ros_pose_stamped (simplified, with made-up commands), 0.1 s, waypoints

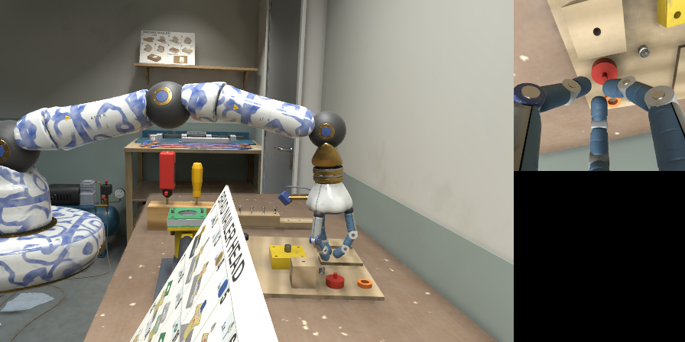R 715 -132 85, 9 -2 -100, 77 64 5, 13, tips 0 -18 145, 11 6 144, -11 6 144. Base. Camera 440 -921 400, 14 97 -18, 99 -14 3
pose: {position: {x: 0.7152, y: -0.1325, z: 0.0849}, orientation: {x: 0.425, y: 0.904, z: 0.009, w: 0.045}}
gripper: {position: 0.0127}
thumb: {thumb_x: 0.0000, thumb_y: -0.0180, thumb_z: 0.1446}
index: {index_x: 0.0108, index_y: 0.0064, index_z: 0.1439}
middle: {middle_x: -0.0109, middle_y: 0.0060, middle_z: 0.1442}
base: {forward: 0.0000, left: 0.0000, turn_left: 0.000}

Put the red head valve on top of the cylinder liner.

pose: {position: {x: 0.7261, y: -0.1309, z: 0.0736}, orientation: {x: 0.419, y: 0.906, z: 0.013, w: 0.056}}
gripper: {position: 0.0086}
thumb: {thumb_x: 0.0000, thumb_y: -0.0202, thumb_z: 0.1467}
index: {index_x: 0.0155, index_y: 0.0094, index_z: 0.1470}
middle: {middle_x: -0.0156, middle_y: 0.0089, middle_z: 0.1471}
base: {forward: 0.0000, left: -0.0003, turn_left: 0.000}
